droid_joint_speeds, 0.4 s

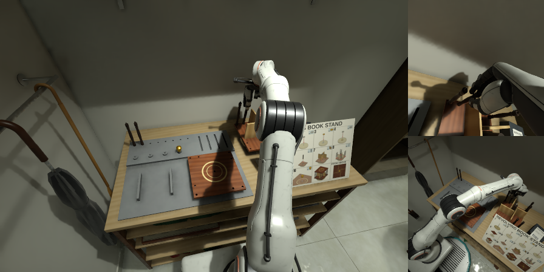R joints 22 43 58 -11 49 -15, 828 -279 1015, 0 0 -100, 94 -34 0, 10, tips 21 51 177, 34 81 178, 9 83 178, -14 61 79, -31 59 72. Torso joints 495. Base. Camera 24 139 1568, 72 -14 -67, -19 -98 0

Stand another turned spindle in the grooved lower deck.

[0.00, 0.00, 0.00, 0.00, 0.00, 0.00, 0.85, 0.002, -0.010, 0.000, 0.000, 0.012, 0.000, 0.000, 0.010, 0.000, 0.001, -0.011, 0.028, -0.001, -0.007, 0.021, 0.000, 0.000, 0.000, 0.000]
